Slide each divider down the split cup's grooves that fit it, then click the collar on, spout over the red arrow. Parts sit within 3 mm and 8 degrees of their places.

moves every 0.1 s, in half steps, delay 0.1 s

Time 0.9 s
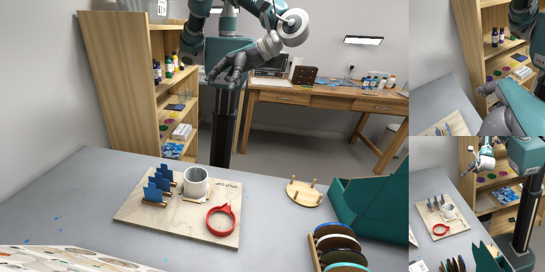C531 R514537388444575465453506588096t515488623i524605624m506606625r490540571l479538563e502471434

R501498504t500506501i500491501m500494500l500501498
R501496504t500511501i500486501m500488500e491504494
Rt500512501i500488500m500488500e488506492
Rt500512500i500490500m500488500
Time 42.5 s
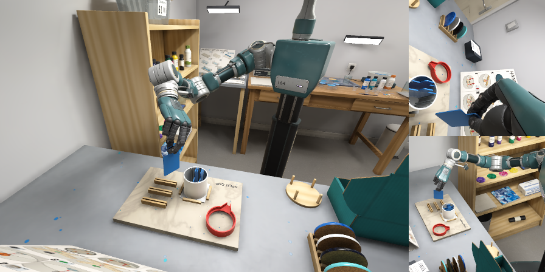C531 R482576360478589460572487432000t514540624i523551625m507553624r490543556l478542550e495566465

R529502519499460498500
R529500519499462498500
R529502519499462498500
R528508518500462500500
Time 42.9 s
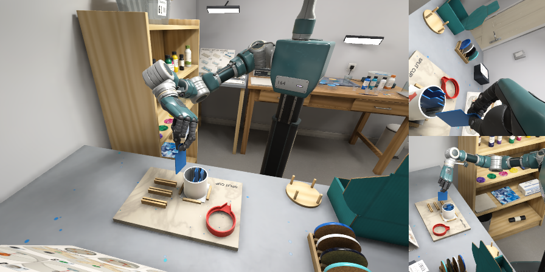C531 R488576364492589454589486456000t514540624i523551625m507553624r490543556l478542550e495566464

R524518515500472500500
R518524510500484500500
R512518507
hold
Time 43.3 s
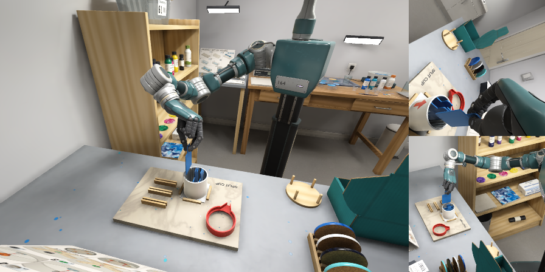C531 R493579366501588453596485475000t514540624i523551625m507553624r490543556l478542550e496567463

hold
hold
R503502501503500501500
R503504498504502500500
R505506497506504501500
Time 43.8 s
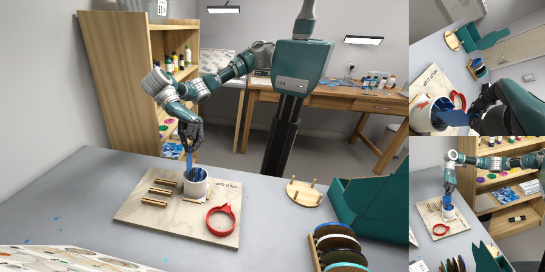C531 R493581367502588453596485476000t514540624i523551625m507553624r490543556l478542550e497567463

R507506496
R506508498503502501500
R504510500503502501500
R503510501
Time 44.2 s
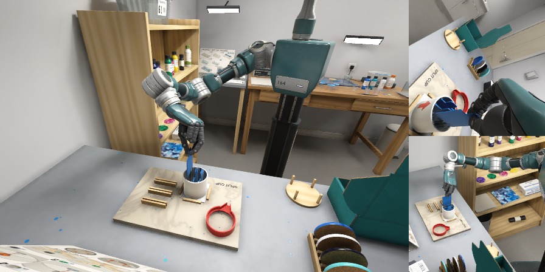C531 R494582366501590456595486474000t514540624i523551625m507553624r490543556l478542550e497567462

R503508501
R503508501
R504508500
R506508501
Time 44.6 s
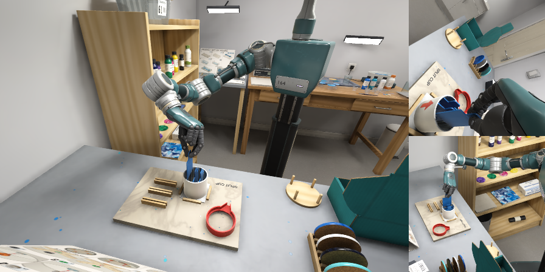C531 R494584366500590457595487473000t514540624i523551625m507553624r490543556l478542550e497568463

R504510502
hold
R503502501
hold
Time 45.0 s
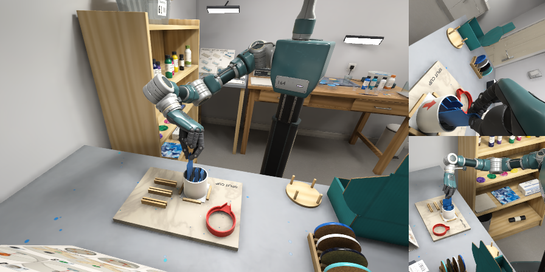C531 R494586366500590457595487473000t514540624i523551625m507553624r490543556l478542550e498569463

hold
R503512501499498498500
R501526502500498496500
R499540503495494489500
R499544503494492483500
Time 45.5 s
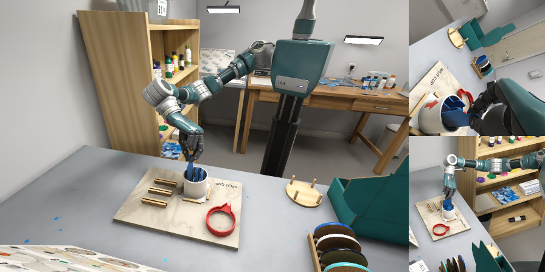C531 R494589366502590456595485474000t514540624i523551625m507553624r490543556l478542550e498570463

R499546503493490478500
R498538501493490478500
R501530502495492484500
R503520501496494490500
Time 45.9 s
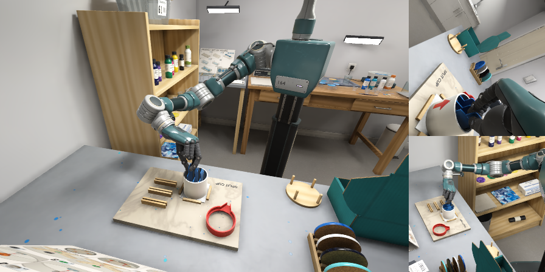C531 R493598366518586452593470481000t514540624i523551625m507553625r490543556l478542550e501573460

hold
hold
hold
R501506502t501513496i498492497m499495498
R499506503t501506498i499497499m500498499
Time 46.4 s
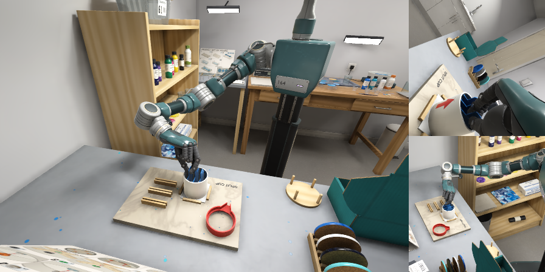C531 R493600366523584451592465484000t514540624i524551626m507553625r490543556l478542550e502572458

R498502501t500499500i500500499m500500499
R498496501t500498500i500500499m500500499
R498480501t500497500i500501500m500501500
R500464500501502502500t500497500i499501500m500502500
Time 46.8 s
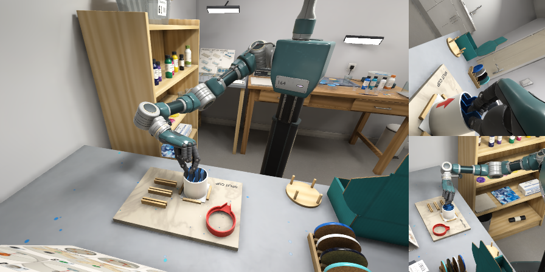C531 R493600366523584451592465484000t514539624i524554626m507555625r490543556l478542550e502572458

R515458483503512505500t500496500i499503500m500504500
R532466465507524507500t500490500i501512499m500509500r500498504l500499503e500504507
R545480455509532511500t501486500i500517499m500514500r500499503e503510508
R547490451509534511500t501483501i500519500m500516501r500498506l501498506e506510501
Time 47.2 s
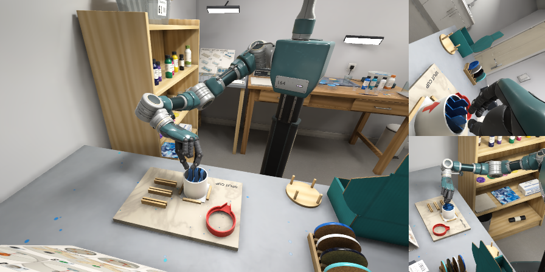C531 R495593363517586452592469475011t514533624i523558625m507560625r490543557l478541551e501572459

R550494449509534511500t500482500i500517500m500517500r500499504l500499503
R550494449509534511500t500482500i500516500m500517500r500500504l501498503
R549494450510534512500t500482500i500517500m500517500r500500502l501499503
R548494448510534512500t500482500i500517500m500517500r500500502
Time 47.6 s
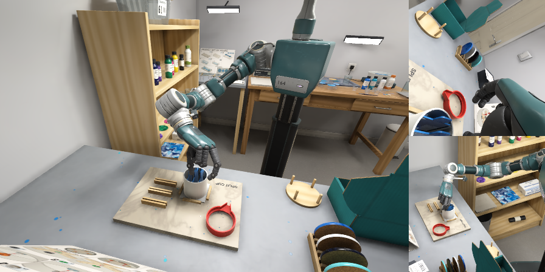C531 R504592352498591458585479451056t515511624i524582625m507582625r490541563l478539556e503573458

R548500448509534511500t500483499i500513501m500517500r500500502
R547510451509534511500t500490499i500508500r500500502l500501501
R541526457509532511500i500505499r500499501
R536544463508530509500r500499501
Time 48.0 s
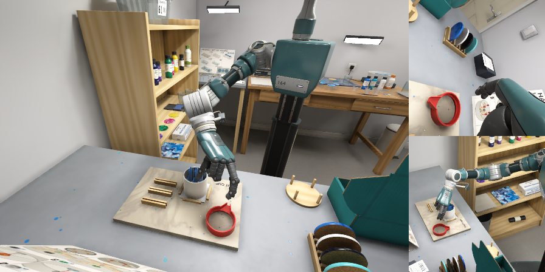C531 R512593342481593468571490430096t515490624i524601626m507603626r490541565l479539559e506572451

R524560475505522508500
R517564486504516507500
R510554494502512503500
R507538496501508502500
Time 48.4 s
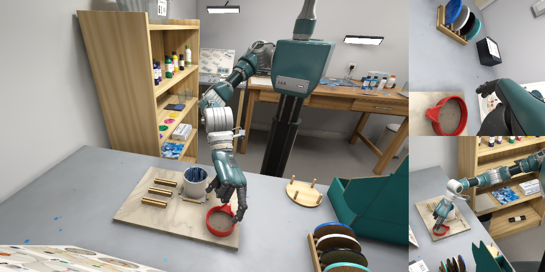C531 R517603336472593477559498419096t515489623i524604625m507604625r490540566l479539559e512575446

R503520498
R504506500501500502500
hold
hold
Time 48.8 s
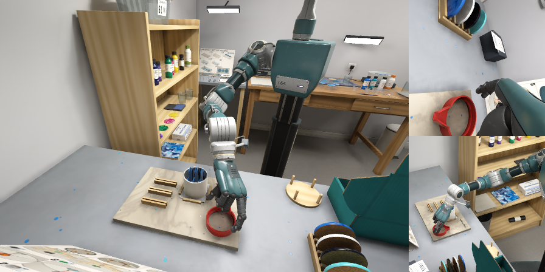C531 R518610335470593479555500417096t515489623i524604625m507604625r490540566l479539559e514577445

R503516501
R503532501500502500500
R503540501
R503534501
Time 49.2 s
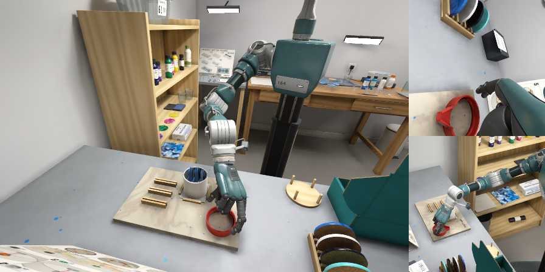C531 R518613335469593480555500416096t515489623i524604625m507604625r490540566l479539559e515578446

R503520501
hold
hold
hold
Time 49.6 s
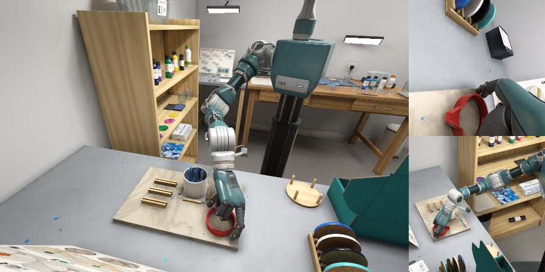C531 R518618335469593480554500416096t515489623i524604625m507604625r490540566l479539559e516580446

R503502501t500507501i500492501m500495500
R502502499
R502502499t500506500i500494500m500495500
Rt500504500i500496500m500495500
Rt500504500i500496500m500495500
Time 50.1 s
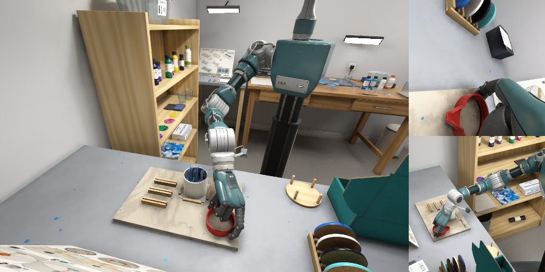C531 R518619335469593480554500416085t515497624i524596625m507599625r490540566l479539559e516580446

Rt500505500i500495500m500495500
Rt500501500i500499500m500495500
R503496501i500501500m500495500
R501480502t500507501i500496501m500498500
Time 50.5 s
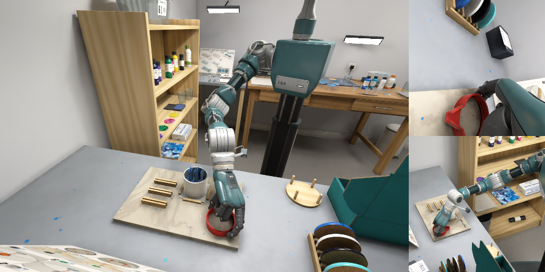C531 R518619335469593480554500416080t515498624i524594625m507593625r490540566l479539559e516580446

R501456502t501523501i499489501m500492500r500500498l500500498
R500428504500494500500t502537497i499482500m500485498r500500497
R496408509502490499500t502540496i499480500m499482498r500500497l501500497
R490400518503488498500m499481498r500500497
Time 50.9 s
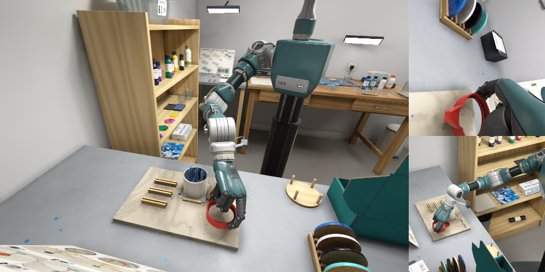C531 R517608336470593479557500418076t515502625i524593626m506593625r490540564l479539558e514577445

R483404530503486498500t502538496r500500497l501501498
R468434554501484497500r500500497l500500498
R454466577502484496500r500500497l500500498
R445492592503484498500
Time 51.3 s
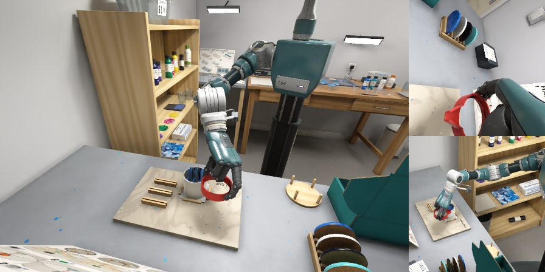C531 R512591344474594477565499424076t515502625i524592626m506593625r491540560l479540555e507571448

R445502592503484498500r500501497l500501498
R452516581503486498500
R463522564503490498500
R480530536502494499500i498480500m501481498r499501499l500501499
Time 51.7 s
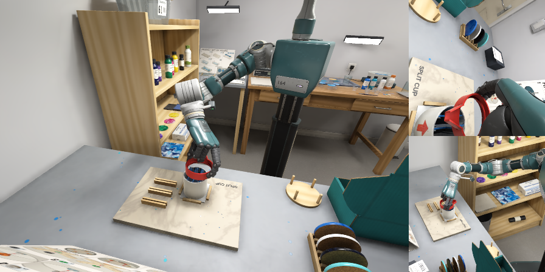C531 R500593362478594476573499432076t515502625i524592626m506593625r491541557l479541552e499572464

R494532513
R501522502
Rr500501499l500500499
hold
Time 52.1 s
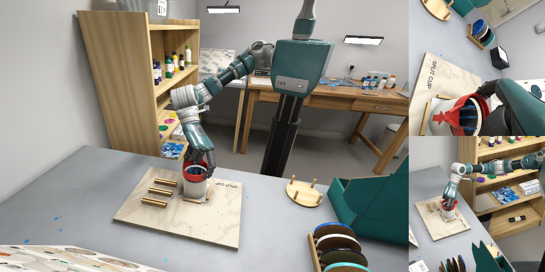C531 R498598365479595476574499433076t515502625i525592626m507593625r490542557l478542552e499574469

hold
R503500501502500499500
R502504499505500497500
R502506499507500496500
R503508501
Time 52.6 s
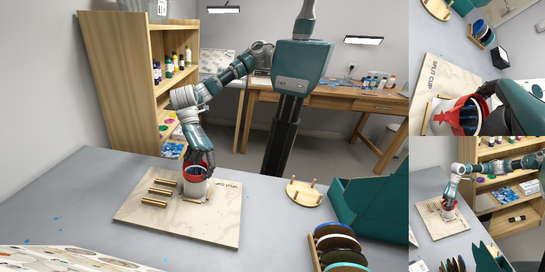C531 R498598365480595477574500433076t515502625i525592626m507593625r490542556l478541551e499574468

R503508501501500497500
R503508501
R503508501500500500500
R503510501
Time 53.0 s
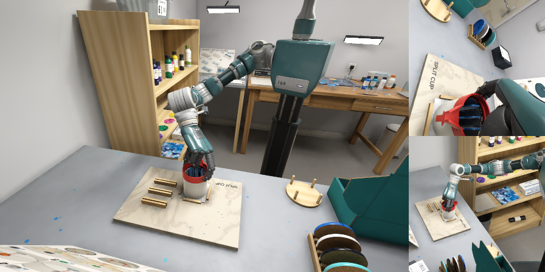C531 R498600365482596479574499433076t515502625i525592626m507593625r490542556l478541551e499574467

R503506501
hold
hold
R503506501t503552489i497473498m500474496r500501500
R504514502t504555487i497471497m499473495
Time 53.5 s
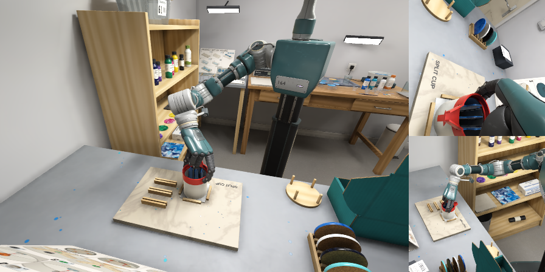C531 R498601365482596479574499433076t515502625i524592626m507593625r490542556l478541551e499575468

R504520502m499472495
R502524503t505555487i497471498
R501530502
R502532503
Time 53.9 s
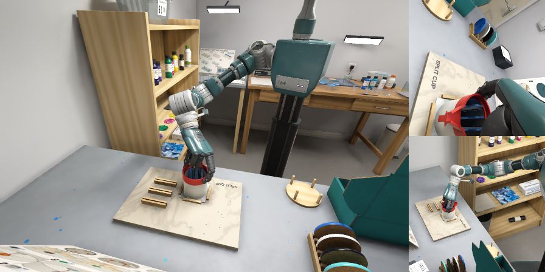C531 R499602365482596478574499433075t513502625i523592625m505592625r490543556l478541551e500575468

R502532503
hold
Rt507556487m501473496
hold
hold
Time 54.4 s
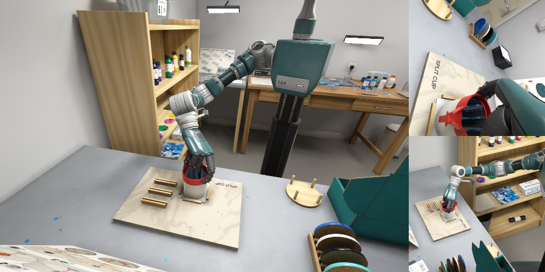C531 R499602365482596477574498433075t512502624i523591625m505592625r490543556l478541551e500576468

R501520502
R500510500
R500500500
R502494499
R502492499
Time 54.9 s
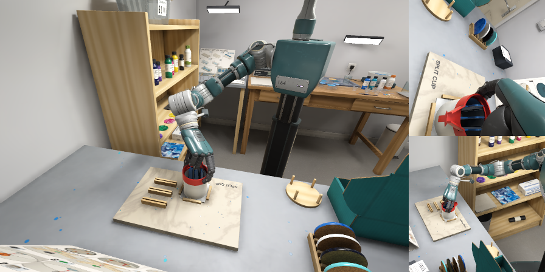C531 R498602365482596478574499433075t513502625i524592625m505592625r490543556l478541551e500575468

hold
R504498502
R504500502
R503502501t504556487i498471498m500473495
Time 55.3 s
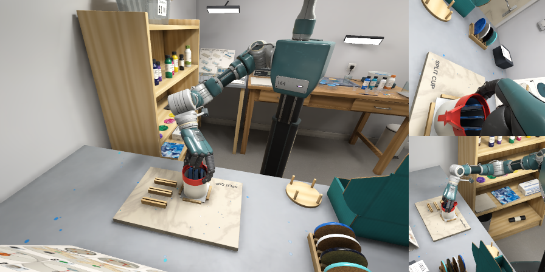C531 R498601365482596479574499433075t514502625i524592625m505592625r490543556l478541551e499575467

R503504501
hold
hold
hold
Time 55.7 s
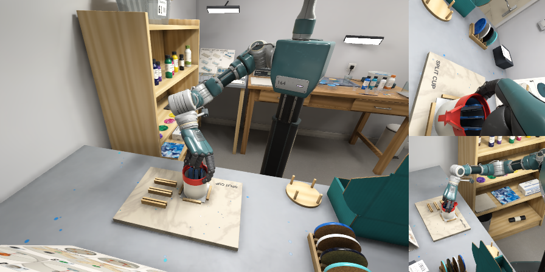C531 R498602365482596479574499433075t514502625i524592625m505593625r490543556l478541551e500575468

R502504499t501530498i499485500m500486499
R502506499t500501500i500500501m500499500
Rt500499500i500501500m500501500
R503502501t500499500i500501500m500501500
R503488501t500499500i500501500m500502500
R501468502t500499500i500502500m500502500
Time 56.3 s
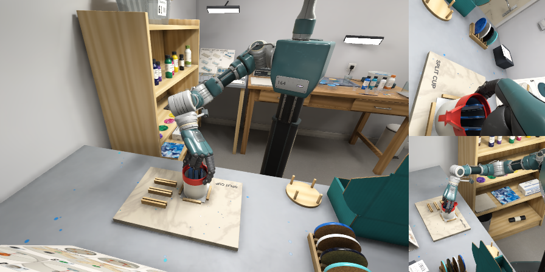C531 R498602365482596479574499433080t514499624i525594626m505595625r490543556l478541551e500575468

R502448503t500492500i499508500m500508500r500498503l500499503
R501438509t501491499i499508499m501509500r500497504e483470499
R500430522i499505499m501506500r500498506l501498506
R497428533
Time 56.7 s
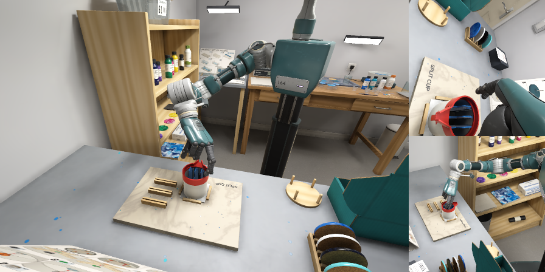C531 R498591366482596479574499433096t514491624i524602626m506603625r490540559l478540554e497571467

R494432539l500500503
R493438538r500500502l500500502
R495452529r500500502
R498468520r500500502
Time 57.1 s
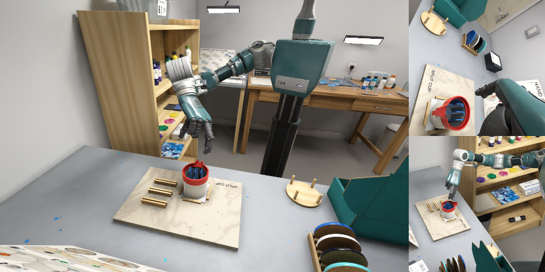C531 R496578374482596478574499433096t515490623i523600626m506604625r490540564l478539558e493566471

R501484509r500500502l501500501
hold
Rl500500501
hold
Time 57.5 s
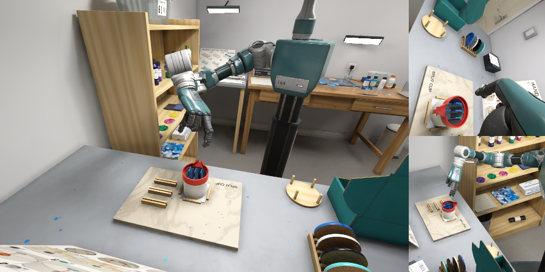C531 R495575376482596479574499433096t515490623i523600626m506604625r490540566l479539559e492564473

hold
hold
hold
hold
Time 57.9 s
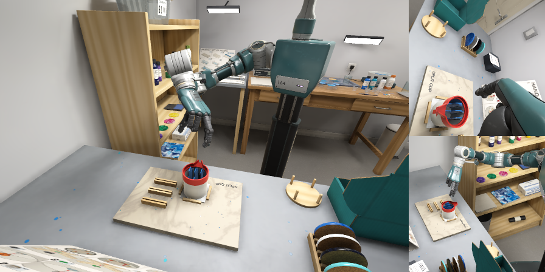C531 R496575376482596479574499433096t515490623i523600626m506604625r490540566l478539560e492564473

hold
hold
hold
hold
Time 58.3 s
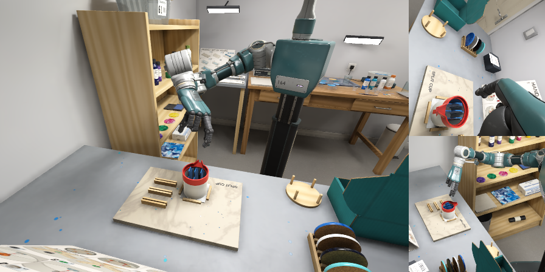C531 R496575376482596479574499433096t515490623i523600626m506604625r490540566l478539560e492564473

done
